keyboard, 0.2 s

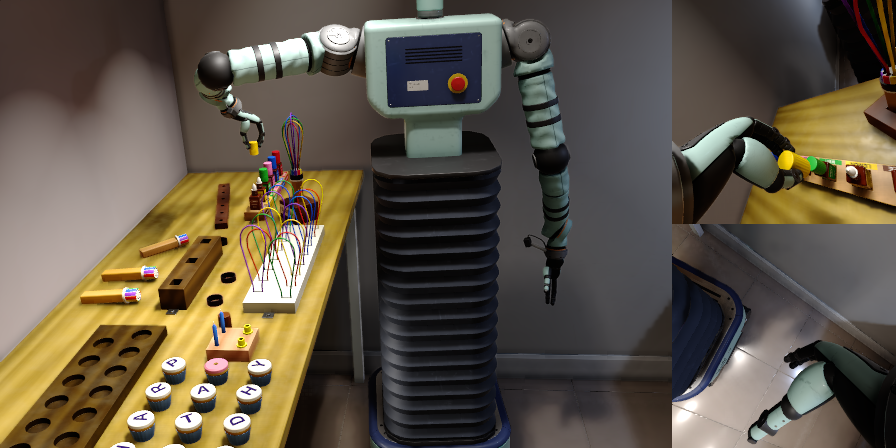R 556 1033 1916, -27 70 -66, 30 71 63, 81, tips 13 -10 103, 18 89 104, 3 90 105. L -279 579 2104, 0 100 0, -78 0 -63, 20, tips 13 -21 105, 20 -53 105, 5 -54 105. Base. Camera 1588, -2 37 93, 100 6 0

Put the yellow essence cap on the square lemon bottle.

L> d3 f5 s11 q5 x16 thumb 1 -7 -2 index 0 3 0 middle 0 4 -1
